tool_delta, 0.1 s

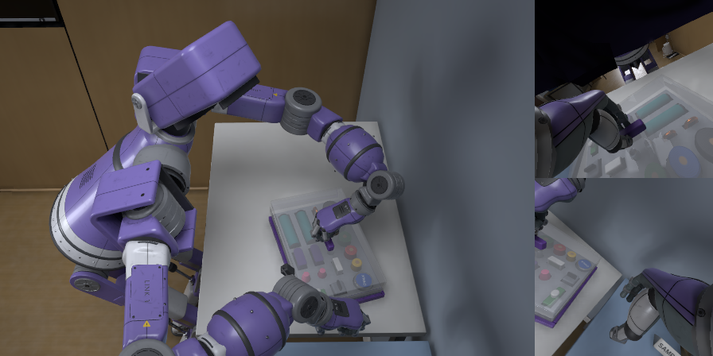R 148 1010 461, 0 100 0, 98 0 18, 56, tips 15 11 125, 24 82 125, 6 82 125, -10 40 66. L 146 1037 724, -8 100 4, 97 7 25, 12, tips 15 -33 125, 23 -60 125, 6 -60 126, -10 -43 56. Base. Camera 1141, 0 75 66, 100 0 0

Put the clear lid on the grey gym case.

R500500500500500500501t500500500i500500500r500500500 L502498504497498500488t501489497i499506498m500505498r500500500 B500500500
